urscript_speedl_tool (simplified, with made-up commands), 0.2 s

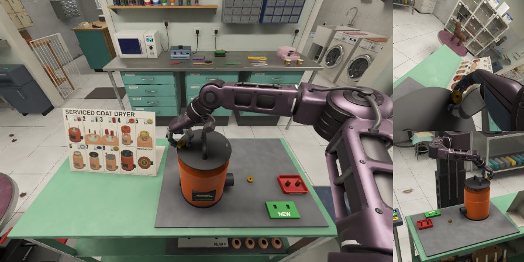R -50 370 355, 2 100 0, -99 2 11, 29, tips 13 18 104, 20 59 105, 5 60 105, -8 34 55, -18 33 50. Base. Camera 652, 0 66 75, 100 0 0

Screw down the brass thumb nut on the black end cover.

speedl(in_tool([-0.001, 0.000, 0.003, 0.02, -0.01, -2.02]), a=5)
rq_move(188)
set_thumb([0.000, 0.013, 0.000])
set_index([0.000, -0.018, 0.000])
set_middle([0.000, -0.018, 0.000])
set_ring([0.000, 0.000, 0.000])
set_little([0.000, 0.000, 0.000])
set_base([0.000, 0.000, 0.00])
